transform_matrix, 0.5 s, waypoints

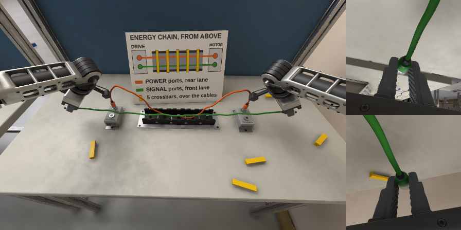R 477 -436 89, -2 -64 -77, 100 -3 -1, 16. L 496 390 90, 1 64 -77, -100 2 0, 16. Base. Head 0 50. Camera 118 0 492, 64 0 -77, 0 -100 0
right matrix: 0.013 1.000 -0.024 0.477 0.768 -0.025 -0.640 -0.436 -0.640 -0.010 -0.768 0.089; gripper: 0.016
left matrix: -0.014 -1.000 0.009 0.496 -0.765 0.016 0.643 0.390 -0.643 0.002 -0.766 0.090; gripper: 0.016
base: 0.000 0.000 0.000
head: 0.001 0.872

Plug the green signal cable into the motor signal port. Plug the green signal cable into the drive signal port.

right matrix: 0.015 1.000 -0.014 0.480 0.845 -0.020 -0.535 -0.419 -0.535 -0.004 -0.845 0.069; gripper: 0.000
left matrix: -0.021 -1.000 0.014 0.498 -0.845 0.025 0.535 0.373 -0.535 -0.001 -0.845 0.070; gripper: 0.000
